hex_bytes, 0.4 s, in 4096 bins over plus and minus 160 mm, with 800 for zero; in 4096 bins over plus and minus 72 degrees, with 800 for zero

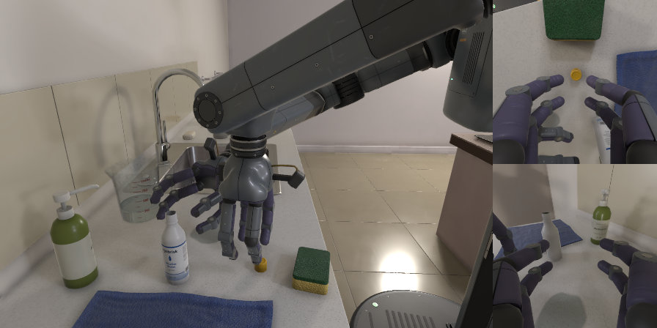R -138 309 543, -49 24 -84, -86 0 50, 86, tips 22 -53 176, 22 53 176, -22 53 176, -22 -53 176. L 3 338 474, 0 100 0, -29 0 -96, 38, tips 22 28 176, 22 -29 176, -22 -28 176, -22 28 176. Camera 386, 0 35 94, 100 1 0

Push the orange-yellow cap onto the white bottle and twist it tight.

8007FF8018008008006DD8008008008008008008008008008008008007FF804821800800800BF0800800800800800800800800800800800800
